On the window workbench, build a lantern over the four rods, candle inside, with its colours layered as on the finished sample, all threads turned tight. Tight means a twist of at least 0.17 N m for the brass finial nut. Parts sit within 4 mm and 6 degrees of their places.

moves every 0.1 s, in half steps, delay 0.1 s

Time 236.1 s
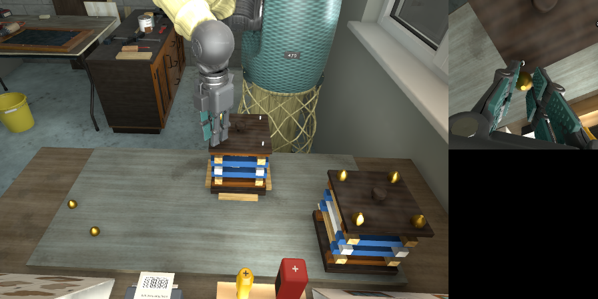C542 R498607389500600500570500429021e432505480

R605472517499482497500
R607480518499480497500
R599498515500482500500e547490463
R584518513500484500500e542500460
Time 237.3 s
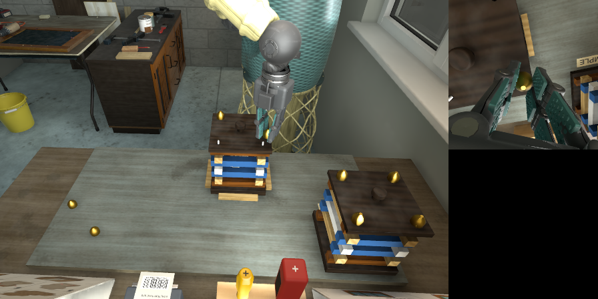C542 R530609394500600500585500447021e450501467

R495502492
R494500491500498500500
R491500492
R491500492
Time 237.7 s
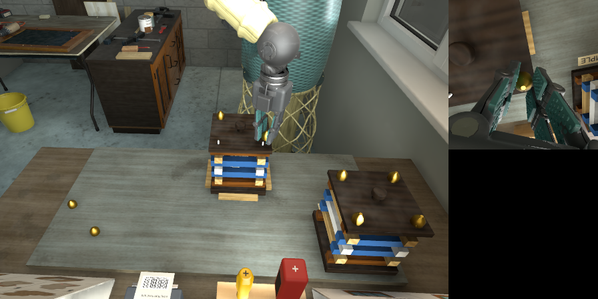C542 R529610393500600500585500447021e449501466

R494502491
R497504493
R499506497
R500506500
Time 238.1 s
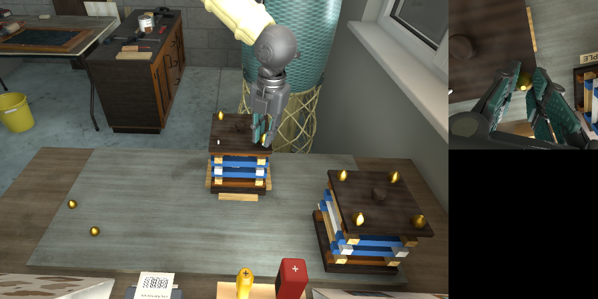C542 R527610391500600500585500448021e449502466

R500508500
R500510500
R500500500
hold
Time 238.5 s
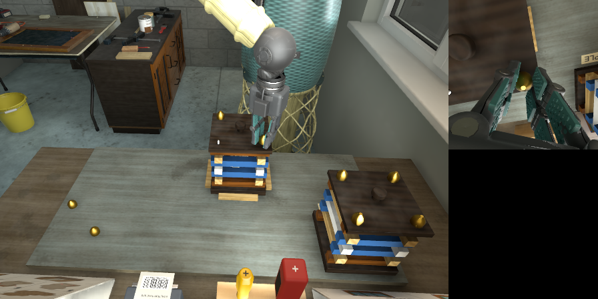C542 R527612391500600500585500447021e449503465

R502494501
hold
hold
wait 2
R502496501
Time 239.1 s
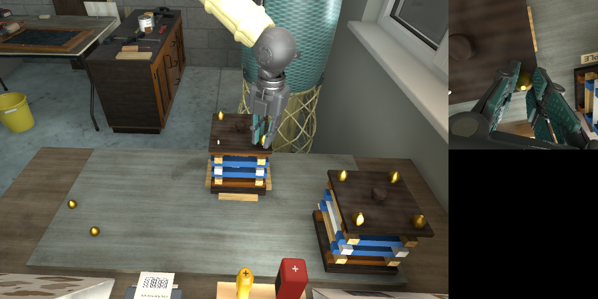C542 R527611391500600500585500447021e449502466

R502494501
R500494500
R498498499
R498504499
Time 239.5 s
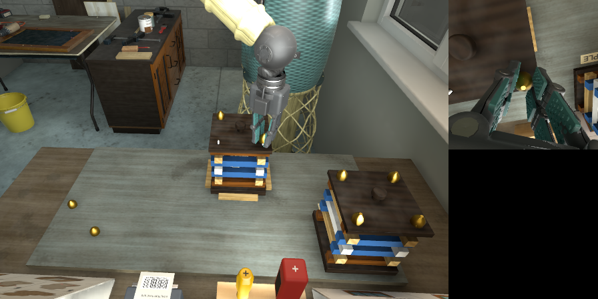C542 R527611391500600500585500447021e449502466

R501508498
R503510499
R500500500
R500498500
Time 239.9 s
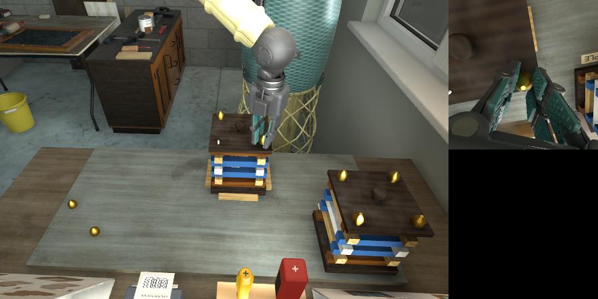C542 R527611391500600500585500447021e449502465

hold
hold
hold
hold
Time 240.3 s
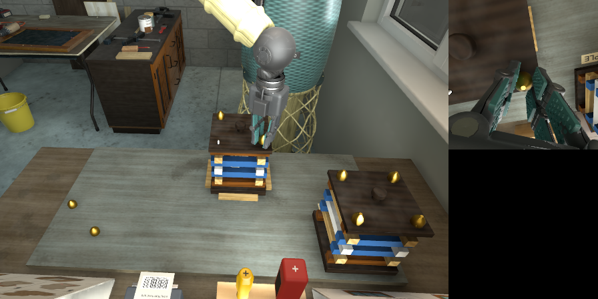C542 R527611391500600500585500447021e449502466

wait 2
R502502501
hold
R501504498
hold
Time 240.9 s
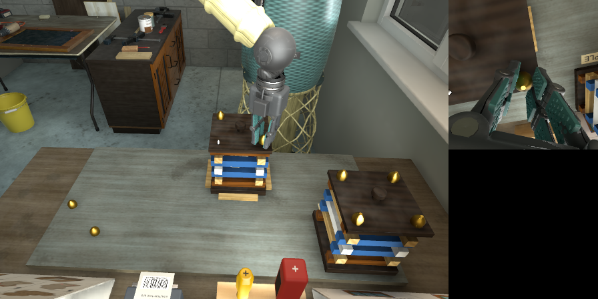C542 R527612391500600500585500447021e449502466

R500502500
R500502500
hold
R503502499
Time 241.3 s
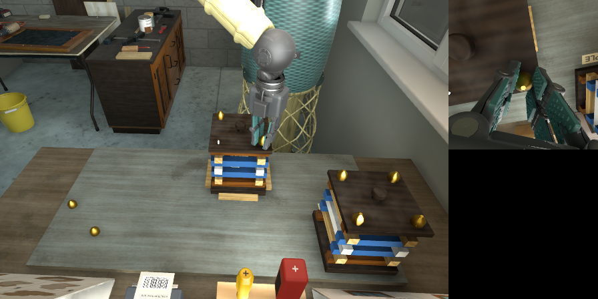C542 R527612391500600500585500447021e449503465

hold
R500502500
R501502498
R501502498
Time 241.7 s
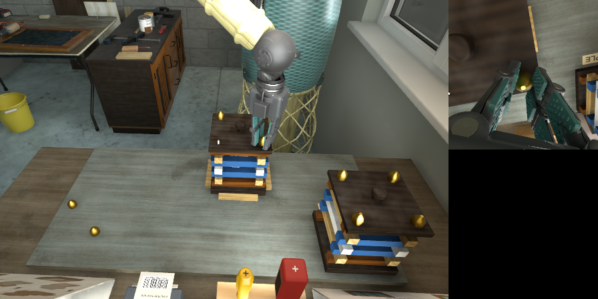C542 R527613391500600500585500447021e449503465

R501502498
R501504498
hold
hold
R500502500
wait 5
R500504500
hold
R501502503
R502502501
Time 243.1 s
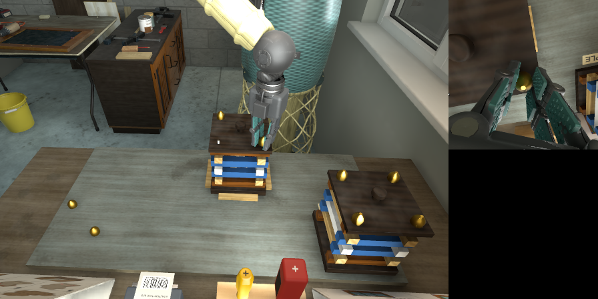C542 R527613391500600500585500448021e449503465

R503502499
hold
R501502498
hold
R500504496
R499502497
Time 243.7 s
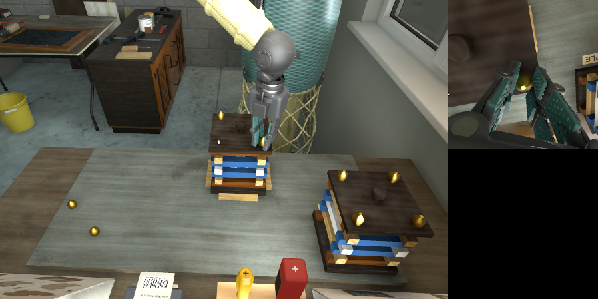C542 R527613391500600500585500447021e449503465

R498502499
hold
R497502501
R499502502
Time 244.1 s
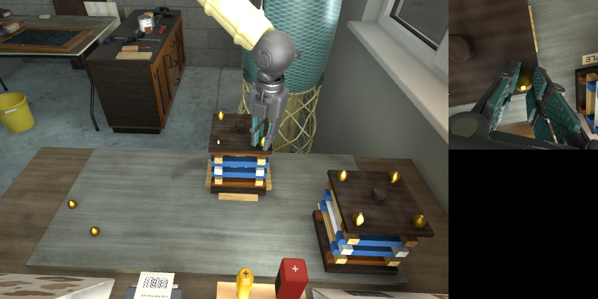C542 R527613391500600500585500448021e449503465

hold
R501504503
hold
R501502503
R500502504
R500502507
R502502508
R503502507
R503504502
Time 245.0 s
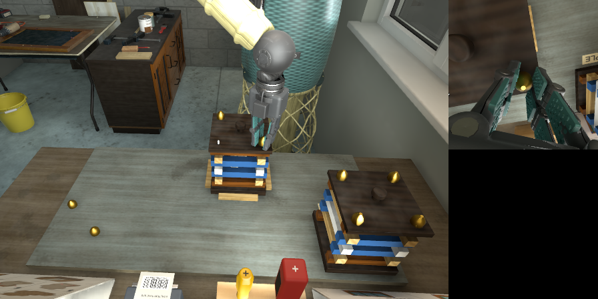C542 R527613391500600500585500447021e449502465

R503502502
R503500499500500500500
R501496498
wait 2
R501498498
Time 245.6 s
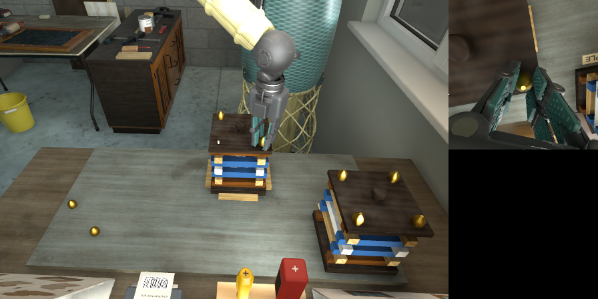C542 R527613391500600500585500447021e450502465

R501502498
R501504498
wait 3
R500504500
R503502499
R504502498
R506502499
R507502497
R508502495
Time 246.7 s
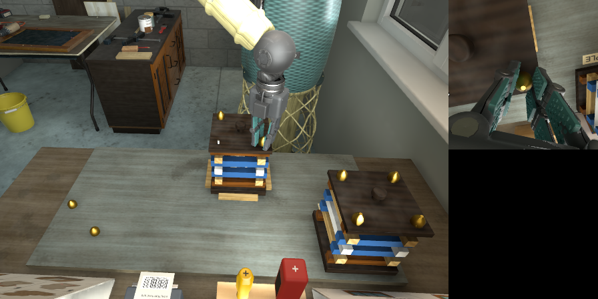C542 R527613391500600500585500447021e450502465

R505502496
R501502498
R500502500
R500500500
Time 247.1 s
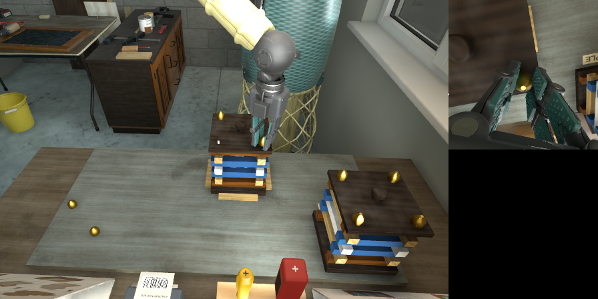C542 R527613391500600500585500447021e450502465

R499496502
R499494502
R498496503
R499498502
